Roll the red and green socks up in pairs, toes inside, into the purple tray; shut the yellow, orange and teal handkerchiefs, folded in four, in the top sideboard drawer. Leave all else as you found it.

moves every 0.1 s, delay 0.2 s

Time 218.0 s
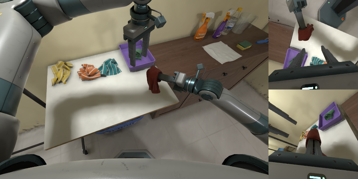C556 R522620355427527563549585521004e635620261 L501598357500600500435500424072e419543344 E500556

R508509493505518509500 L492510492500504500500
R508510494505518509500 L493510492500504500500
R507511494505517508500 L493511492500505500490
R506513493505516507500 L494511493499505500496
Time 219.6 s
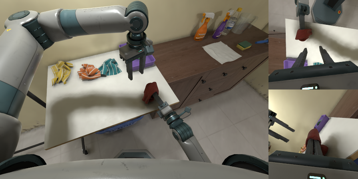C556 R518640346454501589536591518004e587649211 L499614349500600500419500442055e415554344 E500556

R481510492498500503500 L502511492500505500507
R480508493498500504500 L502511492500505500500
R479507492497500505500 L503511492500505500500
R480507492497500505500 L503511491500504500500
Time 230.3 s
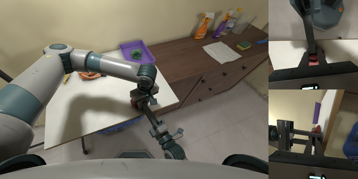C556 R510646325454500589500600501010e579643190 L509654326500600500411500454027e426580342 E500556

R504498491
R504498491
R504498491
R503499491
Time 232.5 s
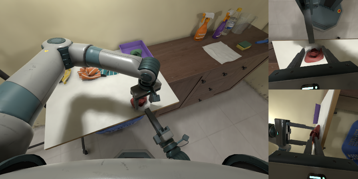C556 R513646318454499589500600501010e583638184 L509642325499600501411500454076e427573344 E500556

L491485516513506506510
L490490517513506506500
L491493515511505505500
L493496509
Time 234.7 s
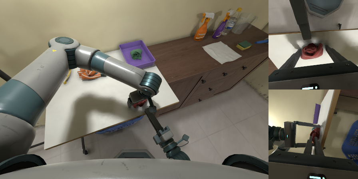C556 R513646318454500589500600501010e583638184 L503653334488596524410499457110e432575344 E500556

hold
L500499499500500499497
L500499500500500499494
L501499500
L501499500500500500496
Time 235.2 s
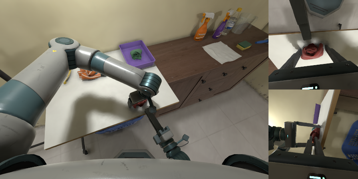C556 R513646318454500589500600501010e583638184 L504653334489597524410500457104e432575344 E500556

L502499499
L501499499500500500495
L501499499
L501499500500500500495
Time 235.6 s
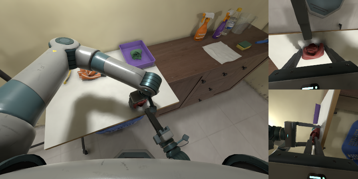C556 R513646318454500589500600501010e583638184 L504653334489597524410500457095e433575344 E500556

hold
L501499500500500500492
L501499499
L501499499500500500490
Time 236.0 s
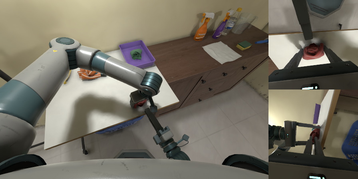C556 R513646318454500589500600501010e583638184 L505653334489597523410500457082e433575344 E500556

L501499499500500499490
L501499500500499499490
L500499499500499499490
L499499499500500500490
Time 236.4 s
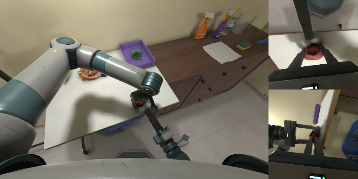C556 R513646318454499589500600501010e583638184 L505653334489597523410500457062e433575344 E500556

L498499499500500500490
L498499499500500500490
L498499499500500500490
L499499499500500500490
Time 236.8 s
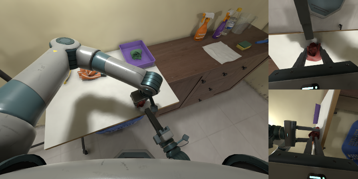C556 R513646318454499589500600501010e583638184 L505653334489597523410500456042e433575344 E500556

L499499499500500500490
L500500499500500500496
hold
hold
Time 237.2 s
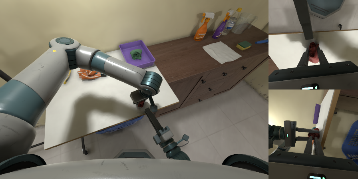C556 R513646318454499589500600501010e583638184 L505653334489597523410500456029e433575344 E500556

L499499499
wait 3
L499497499
L498494499
L498491500
L497488500
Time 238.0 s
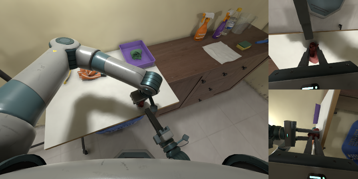C556 R513646318454500589500600501010e583638184 L505653334489597523410500457029e433575344 E500556

L496487500
L496486500501500500500
L497488500
L498490499
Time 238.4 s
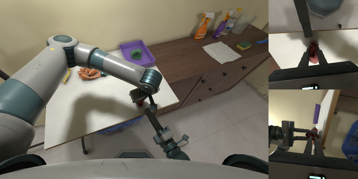C556 R513646318454499589500600501010e583638184 L504649334489597523410500457029e431572345 E500556

hold
L499497499
hold
hold
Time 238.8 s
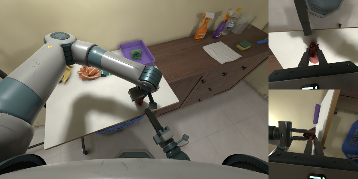C556 R513646318454499589500600501010e583638184 L503646334489597524410501457029e431570345 E500556

L499494502
L499489506500501499500
L498482512501501498500
L498477516501501497500
L498474520501501497500
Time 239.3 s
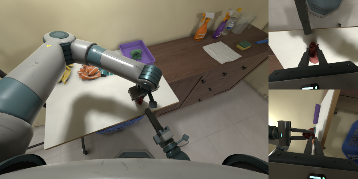C556 R513646318454499589500600501010e583638184 L503644336490597524410501457029e430568345 E500556

L498474521501502497500
L499476523501502496500
L499478524502502496500
L500481527502502495500
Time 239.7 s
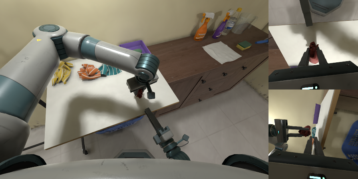C556 R513646318454499589500600501010e583638184 L503636343494597525409505459029e424562345 E500556

L500484529502502495500
L502489531502502494500
L504491532502502494500
L506492533503502493500
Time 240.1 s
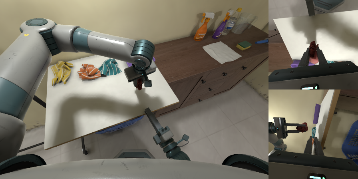C556 R513646318454499589500600501010e583638184 L503630352500596527409511461029e419559345 E500556

L507493532503502493500
L508494532503502493500
L509494532503502494500
L510495532502502494500
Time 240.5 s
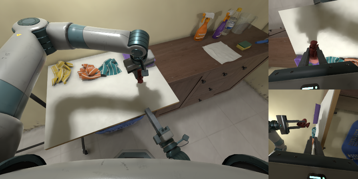C556 R513646318454500589500600501010e583638183 L505627364508595529409519463029e415559344 E500556

L510495531502502494500
L509496531502502494500
L509496531503502494500
L509496532503502493500
